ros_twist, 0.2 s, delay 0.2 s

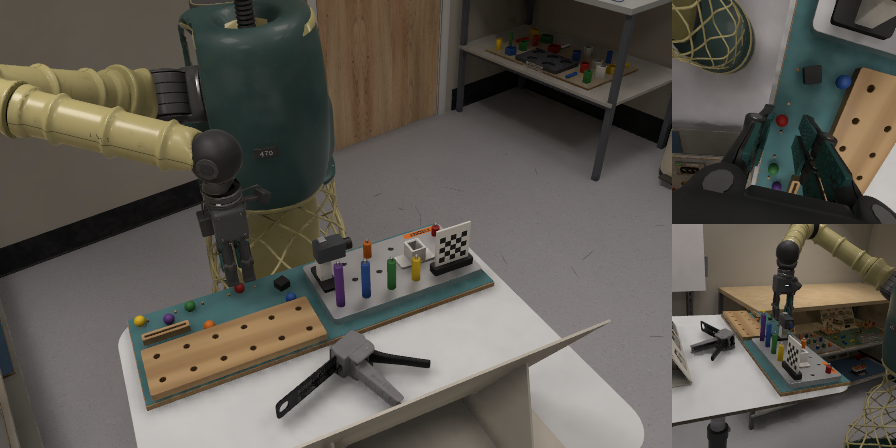R 632 -91 70, 0 0 -100, 98 18 0, 34. Camera 1524 -30 785, -80 11 -59, 18 98 -6

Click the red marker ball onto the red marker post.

twist: {linear: {x: -0.004, y: -0.002, z: -0.005}, angular: {x: -0.02, y: 0.01, z: 0.01}}
gripper: {position: 0.034}
